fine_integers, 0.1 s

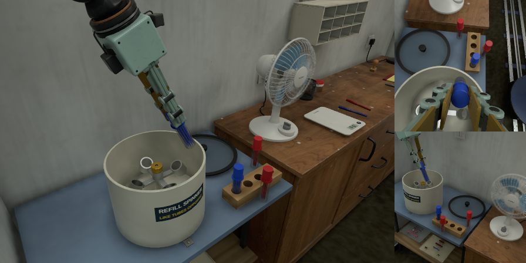R 755 108 354, -2 -43 -90, -100 6 0, 29. Camera 262 418 658, 67 -53 -52, -62 -79 0
75483,10811,35387,19181,-20283,4311,2928

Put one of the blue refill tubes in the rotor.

78964,14813,33287,19178,-19577,4947,0
